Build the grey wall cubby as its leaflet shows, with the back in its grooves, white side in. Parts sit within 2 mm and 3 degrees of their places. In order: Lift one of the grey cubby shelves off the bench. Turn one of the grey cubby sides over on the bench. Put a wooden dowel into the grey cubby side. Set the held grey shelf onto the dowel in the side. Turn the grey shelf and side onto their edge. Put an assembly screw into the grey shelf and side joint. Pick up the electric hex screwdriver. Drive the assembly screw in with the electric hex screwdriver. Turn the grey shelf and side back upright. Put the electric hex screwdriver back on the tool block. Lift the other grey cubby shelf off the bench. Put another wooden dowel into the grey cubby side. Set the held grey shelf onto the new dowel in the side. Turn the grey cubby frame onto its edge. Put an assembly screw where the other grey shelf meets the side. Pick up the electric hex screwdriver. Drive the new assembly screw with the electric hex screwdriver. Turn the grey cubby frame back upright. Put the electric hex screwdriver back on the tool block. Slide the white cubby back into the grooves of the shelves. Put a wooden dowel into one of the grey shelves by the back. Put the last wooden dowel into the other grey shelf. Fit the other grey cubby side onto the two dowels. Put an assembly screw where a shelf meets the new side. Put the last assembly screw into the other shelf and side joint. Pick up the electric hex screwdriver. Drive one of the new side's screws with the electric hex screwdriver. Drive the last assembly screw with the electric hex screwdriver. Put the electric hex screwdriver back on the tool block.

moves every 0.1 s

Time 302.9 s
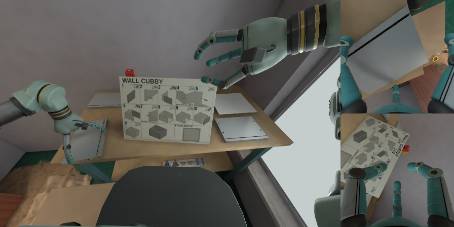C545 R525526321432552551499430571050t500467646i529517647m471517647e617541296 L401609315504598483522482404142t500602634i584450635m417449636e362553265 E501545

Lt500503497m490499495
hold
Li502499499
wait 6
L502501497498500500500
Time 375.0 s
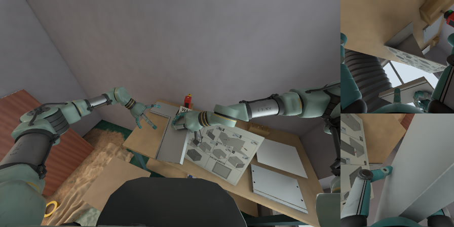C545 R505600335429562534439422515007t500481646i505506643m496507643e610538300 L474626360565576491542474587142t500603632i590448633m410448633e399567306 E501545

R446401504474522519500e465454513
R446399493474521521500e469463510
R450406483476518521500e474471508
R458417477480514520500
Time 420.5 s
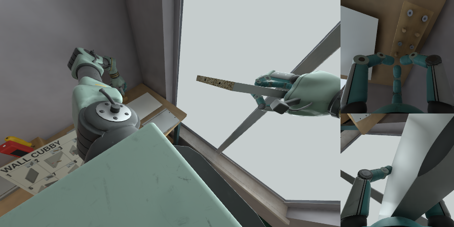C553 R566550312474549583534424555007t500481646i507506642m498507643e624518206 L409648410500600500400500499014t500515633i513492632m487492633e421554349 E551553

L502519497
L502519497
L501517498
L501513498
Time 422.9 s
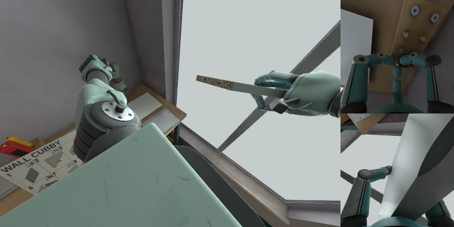C553 R566550312474549583534424555007t500481646i507506642m498507643e623518207 L409656410499600500400499500014t500515633i513492632m487492633e426561351 E551553

hold
hold
Lt500498501i498501500m502501500
Lt500495500i496503500m504503500
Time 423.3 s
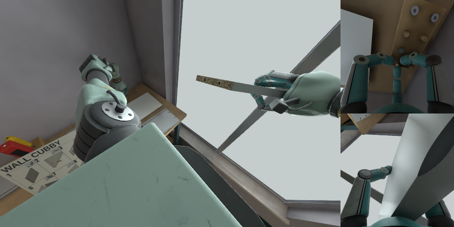C553 R566550312474549583534424555007t500481646i507506642m498507643e623518207 L409656410499600500400499500014t500515633i513492632m487492633e426561351 E551553

Lt500495500
Lt500495500i496503500m505503500
Lt500495500i496502500m505503500
Lt500500499i498501498m502501498
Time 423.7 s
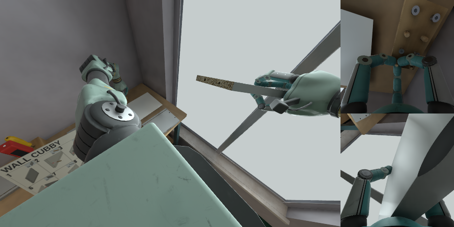C553 R566550312474549583534424555007t500481646i507506642m498507643e624518207 L409656410499600500400499500004t500509633i510495633m491495634e426561351 E551553

L500498498t500497497i494503495m506503495
Lt500495494i490506491m509505491
Lt500493495i490506492m510505492
hold
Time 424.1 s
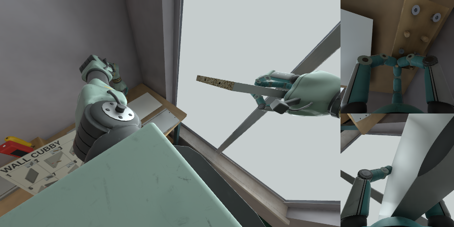C553 R566550312474549583534424555007t500481646i507506642m498507643e624518206 L409656410500600500400500500003t500509631i509495631m492496632e426561351 E551553

hold
hold
hold
L500497498
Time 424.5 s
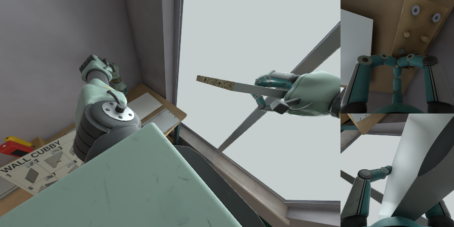C553 R566550312474549583534424555007t500481646i507506642m498507643e624518206 L409656410500600500400500500003t500509631i509495631m492496632e426561351 E551553

L500495498
L500490498
L501485497
L501476497
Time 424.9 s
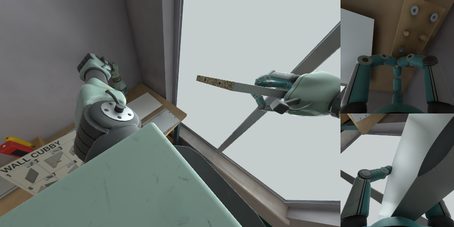C553 R566550312474549583534424555007t500481646i507506642m498507643e624518206 L410654410500600500400500500003t500509631i509495631m492496632e425560350 E551553

L502467496501500500500
L507459492502501499500
L513453488504502499500
L524452485506506498500e458467469
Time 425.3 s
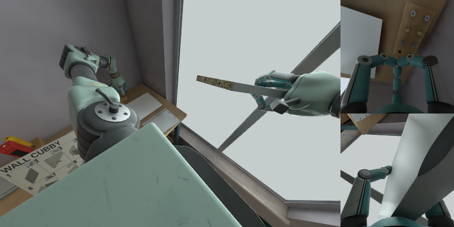C553 R566550312474549583534424556007t500481646i507506642m498507643e624518206 L412643408500600502400500501003t500509631i509495631m492496632e417550346 E551553

L534454483507510498500e462474468
L545462482508515498500
L553471481507520498500
L557483480507524498500
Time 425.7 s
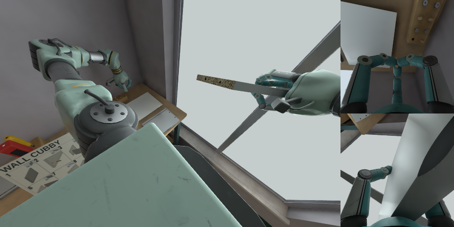C553 R566549312474549583534424555007t500481646i507506642m498507643e624517206 L425631403503600509401501516003t500509631i509495631m492496632e406542337 E551553

L560494478506527498500
L560504475506528499500
L561511473506528500500
L561516471505527501500
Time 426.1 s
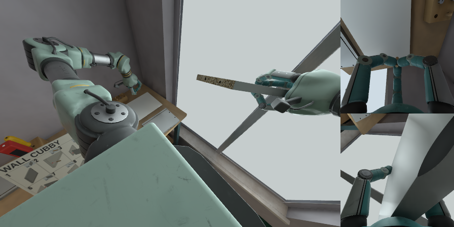C553 R566549312474549583534424555007t500481646i507506642m498507643e624517206 L443633397507599514410500544003t500509631i509495631m492496632e404540336 E551553

L562519469504526501500
L563521468502525502500
L564522468501523503500
L565521469499522504500
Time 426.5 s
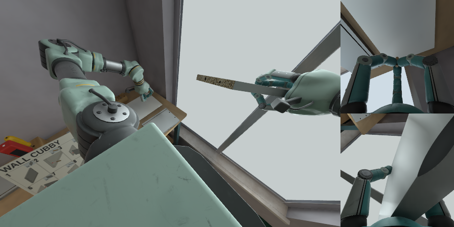C553 R566549312474549583534424555007t500481646i507506642m498507643e624517207 L459638389508599515423497563003t500509631i509495631m492496632e409543341 E551553

L566520471498520504500
L567518473496519505500
L568516475494517505500
L568515477493516506500e557528532
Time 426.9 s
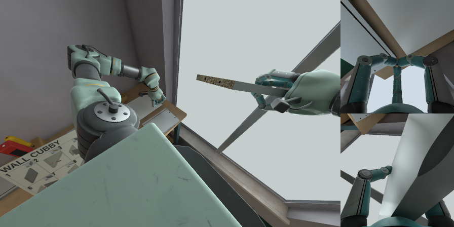C553 R566549312475549583534424555007t500481646i507506642m498507643e623517206 L482646380505599509439496579003t500509631i509495631m492496632e420550349 E551553

L565515480492514506500
L554518485493512505500
L540522489494508504500
L523522493
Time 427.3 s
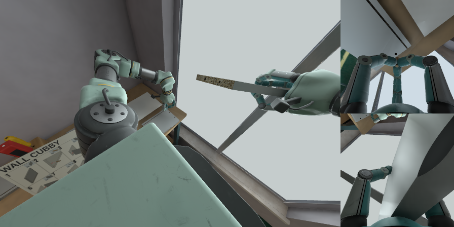C553 R566549312474549583534424556007t500481646i507506642m498507643e623517206 L497652375500600501449499586003t500509631i509495631m492496632e436558357 E551553

L511519496
hold
L500505498500501500500
hold
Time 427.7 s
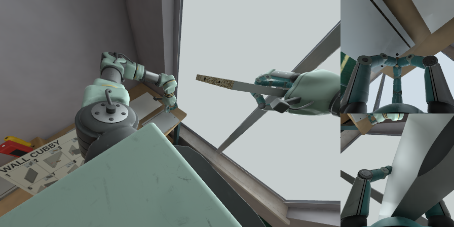C553 R566549312474549583534424555007t500481646i507506642m498507643e623517206 L499656375500600500450500586003t500509631i509495631m492496632e441561358 E551553

L500499498
hold
hold
L500501499
L500504499
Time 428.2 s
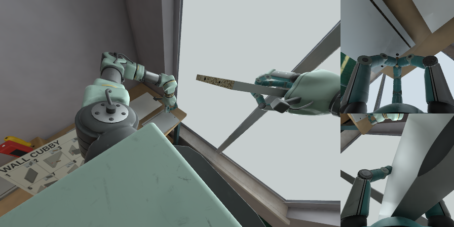C553 R566549312474549583534424555007t500481646i507506642m498507643e623517206 L499656375500600500450500587003t500509631i509495631m492496632e441561358 E551553

L500506499
L500507499501500501500
hold
hold
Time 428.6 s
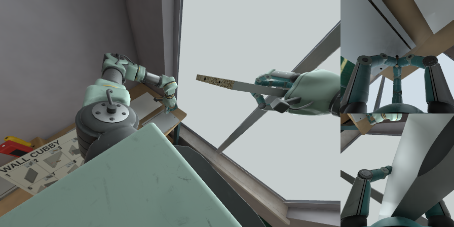C553 R566549312474549583534424555007t500481646i507506642m498507643e623517206 L499659375499600500450499587003t500509631i509495631m492496632e442562358 E551553

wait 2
L499499498
hold
L499500499
L499501499
L499503499i490504493
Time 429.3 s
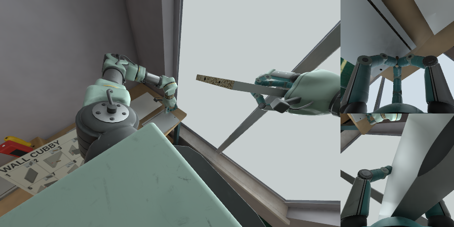C553 R566549312474549583534424555007t500481646i507506642m498507643e623517207 L499659375499600501450499587003t500509631i509495631m492496632e442562358 E551553

L499504498
L500504498
L500503499
hold
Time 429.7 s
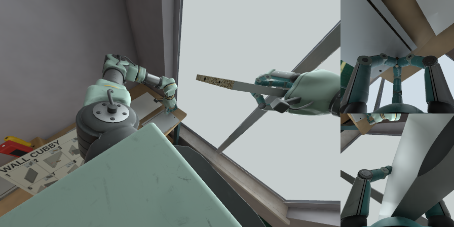C553 R566549312474549583534424555007t500481646i507506642m498507643e623517207 L499661375499600501450499587003t500509631i509495631m492496632e442563358 E551553

hold
hold
hold
L499503499t500488491i482510484m518509485
L499505498t500480483i473515470m527514471
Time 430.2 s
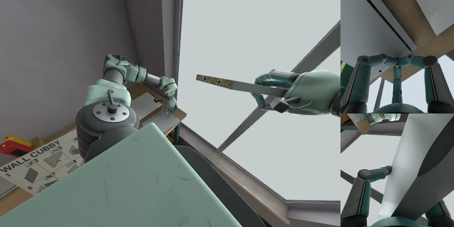C553 R566549312474549583534424555007t500481646i507506642m498507643e623517207 L499661375499600501450499587003t500509631i509495631m492496631e443563358 E551553

L499508498t500477478i470517462m530516463
L499510498
L499511498500500500500t500477478
L499511498
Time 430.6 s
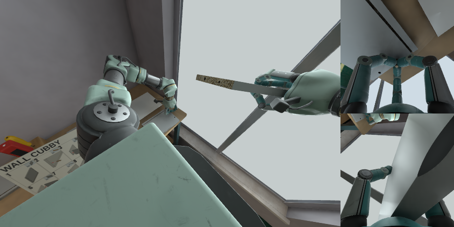C553 R566549312474549583534424555007t500481646i507506642m498507643e623517207 L499662376500600501450499587003t500508631i509494631m492495631e443564359 E551553

L499507498
L499503498t500477478m530517462
L499500498
L499498498
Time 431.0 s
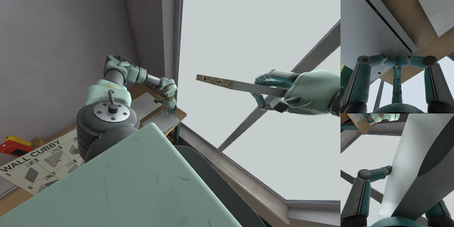C553 R566549312474549583534424555007t500481646i507506642m498507643e623517207 L499662376500600501450499587003t500508631i509495631m492495631e443564358 E551553

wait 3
L500498498t500482483i475515473m525515472
Lt500493495i490506492m510506492
Lt500501500i500499500m500499500
Lt500502500i502499500m498499500
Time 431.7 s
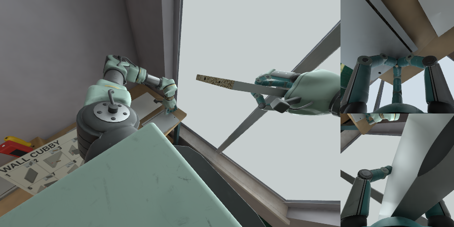C553 R566549312474549583534424555007t500481646i507506642m498507643e623517207 L499662375499600500450499587003t500509631i509495632m492495632e443564358 E551553

Lt500504500i503498500m497498500
Lt500504500i503498500m497498500
Lt500506500i505497500m495497500
Lt500505501i503498501
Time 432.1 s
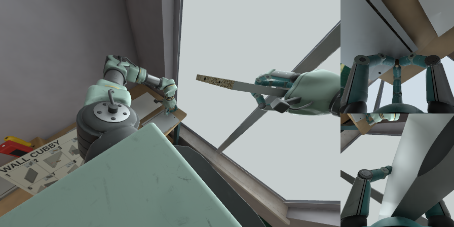C553 R566549312474549583534424555007t500481646i507506642m498507643e623517206 L499662375499600500450499587010t500513631i512493632m489494632e443564358 E551553

hold
Li501500501m499499501
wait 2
R505503497501499500500 L499493499
R511508498503499498500 L499485499500499500500
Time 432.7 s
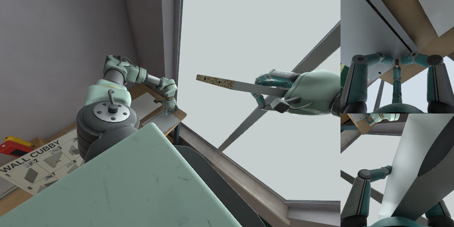C553 R566549312474549583534424555007t500481646i507506642m498507643e623517206 L499662375499600500450499587018t500517632i515492633m485491633e443564358 E551553

R515513500503497491500 L500473501500496499500
R513512504501496484500 L500462505500492498500
R500504510496496476500 L498459511500484498500
R487495516491498472500 L495461518500477499500
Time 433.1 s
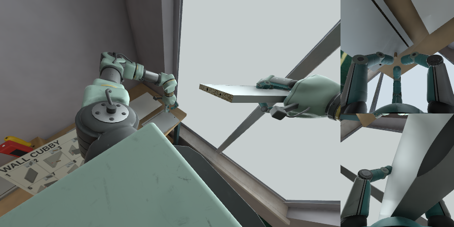C553 R570553313478551583522419555007t500481646i507506642m498507643e623517207 L499653377500600501445500583018t500517632i515492633m485491633e439560358 E551553

R479489516488499474500 L493470519500475500500
R480489513489500480500 L493479517500479501500
R487491507492501488500 L495488511500486502500
hold
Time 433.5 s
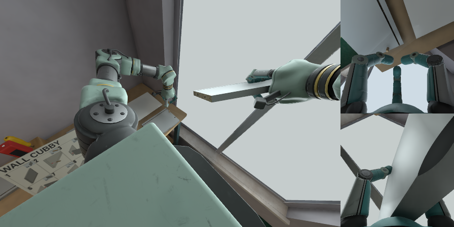C553 R565551318491564577502423564007t500481646i507506642m498507643e613500217 L498646382500600500427500568018t500517632i515492633m485491633e438557357 E551553

L501496500500497501500
hold
R500498497
hold
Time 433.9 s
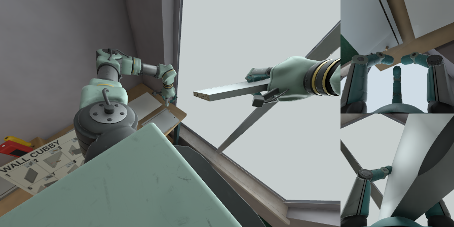C553 R565551318493565576501424565007t500481646i507506642m498507643e611499218 L497645382499600500425499567018t500517632i515492633m485491633e438557357 E551553

hold
hold
R499499498 L499498499
R500499498 L499498499
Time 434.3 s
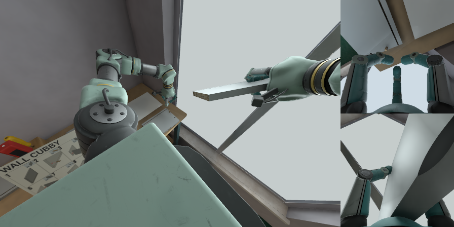C553 R565551318493565576501424565007t500481646i507506642m498507643e611499218 L497646383499600500425499566018t500517632i515492633m485491633e438557357 E551553

hold
hold
hold
hold
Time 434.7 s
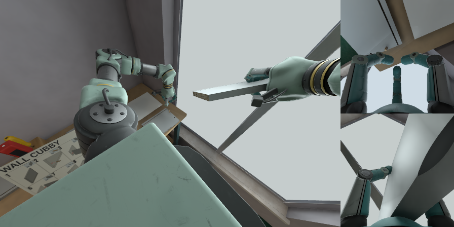C553 R565551318493565576501424565007t500481646i507506642m498507643e611499219 L497646383499600500425499567018t500517632i515492633m485491633e438557357 E551553

B500500505
B500500513
B500501524
B501501533
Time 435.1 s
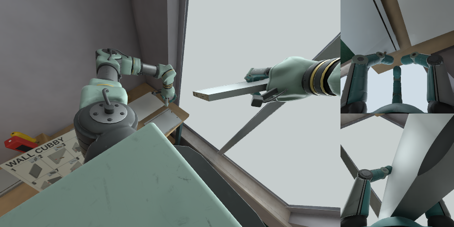C553 R565551318493565576501424565007t500481646i507506642m498507643e610499219 L497645383499600500425499567018t500517632i515492633m485491633e438557357 E551553

L499499499 B501502543
B501502552
B501502561
B501502568
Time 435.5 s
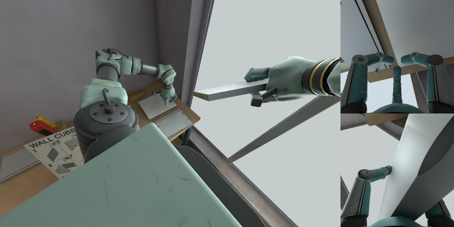C553 R565551318493565576501424565007t500481646i507506642m498507643e610499216 L497646383499600500425499566018t500517632i515492633m485491633e441557358 E551553

B501502575
B501503580
B501503584
B501503587
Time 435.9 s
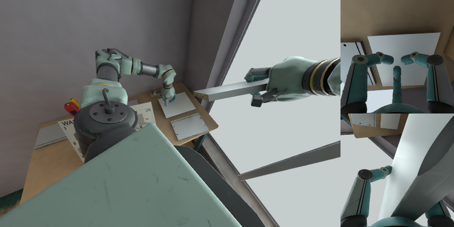C553 R565551318493565576501424565007t500481646i507506642m498507643e610499219 L497646383499600500425499567018t500517632i515492633m485491633e438557357 E551553

B501503589
B501503590
B501503589
B501503587
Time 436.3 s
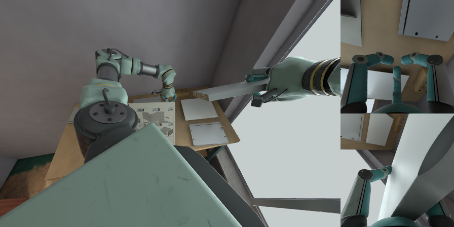C553 R565551318493565576501424565007t500481646i507506642m498507643e611499215 L497646383499600500425499567018t500517632i515492633m485491633e442557358 E551553

B501503584
B501503580
B501502575
B501502568
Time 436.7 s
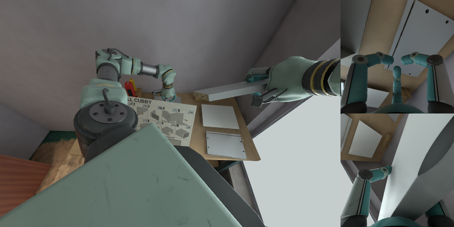C553 R565551318493565576501424565007t500481646i507506642m498507643e611499218 L497646383499600500425499567018t500517632i515492633m485491633e438557357 E551553

B501502560
R500498497 B501502552
B501502543
B500501533
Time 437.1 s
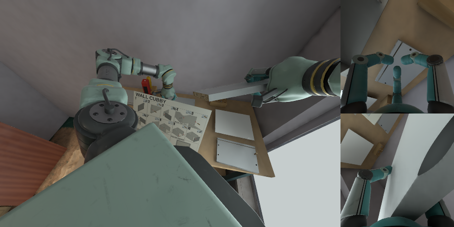C553 R565551318493565576501424565007t500481646i507506642m498507643e611499218 L497646383499600500425499567018t500517632i515492633m485491633e438557357 E551553

B500501523
B500500513
hold
hold
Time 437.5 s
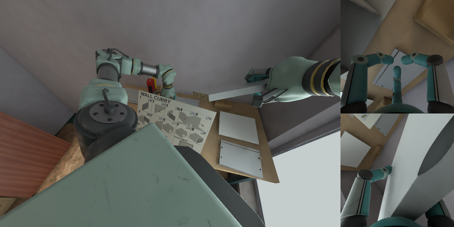C553 R565551318493565576501424565007t500481646i507506642m498507643e611499218 L497646383499600500425499567018t500517632i515492633m485491633e438557357 E551553

hold
hold
hold
hold
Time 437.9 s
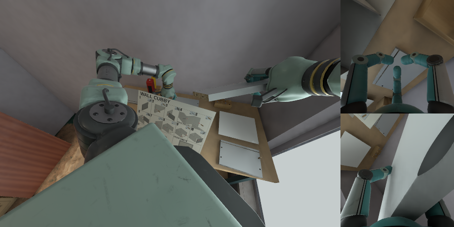C553 R565551318493565576501424565007t500481646i507506642m498507643e611499219 L497646383499600500425499567018t500517632i515492633m485491633e438557357 E551553

E493499
E472497
E439493
E403488
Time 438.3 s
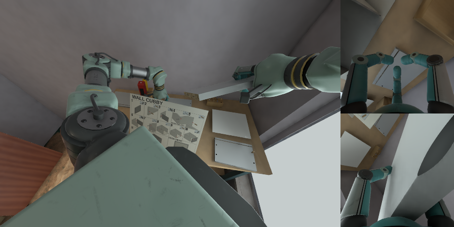C552 R553551325484565574493424565007t500481646i507506642m498507643e611499232 L478646381499600500418499557018t500517632i515492633m485491633e422558348 E544552

E373485
Ri462476453m534474452 E354482
E349482
Ri463476453m533474452 E358483
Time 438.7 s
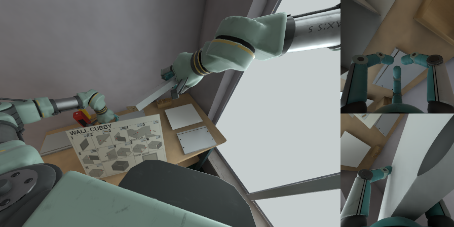C549 R501553337450565558463424553007t500481646i507506642m498507643e596500283 L408647350499600500401499511018t500517632i515492633m485491633e375559295 E516549

Ri464476453m532474452 E381486
Rm531475452 E415490
Ri465476453
Ri466476453m530475452
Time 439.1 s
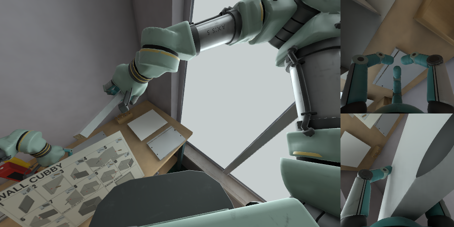C546 R456554327431565533444424534007t500481646i507505642m498507642e565502316 L366648301499600499405499469018t500517632i515492633m485491633e358560237 E492546

Rm529475452
Ri467476454
Ri468476454m528475453
Rm527475453
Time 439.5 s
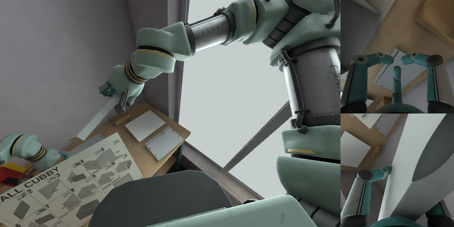C546 R453554325430565531443424532007t500481646i507506641m498507641e563502317 L364649297499600499406499467018t500517632i515492633m485491633e358560233 E490546

Ri469476455
R501500498498501501500i467476455m528475454
R499503496495502502500i466476455m530475454
R495509493490505505500i465476456
R491516488484508508500i464476456m531474455
